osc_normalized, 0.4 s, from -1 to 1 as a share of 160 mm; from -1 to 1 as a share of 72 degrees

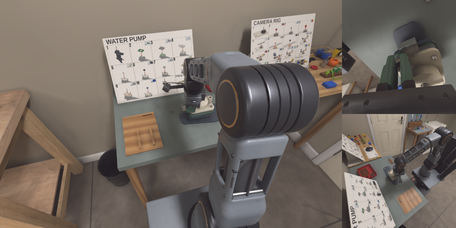R 448 -46 97, 0 0 -100, 97 -24 0, 9. Base. Head -14 49. Camera 16 147 590, 64 -16 -75, -25 -97 0

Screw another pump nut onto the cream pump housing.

[0.008, -0.001, 0.000, -0.002, -0.002, -0.068, 0.49, 0.000, 0.000, 0.000, 0.000, 0.000]
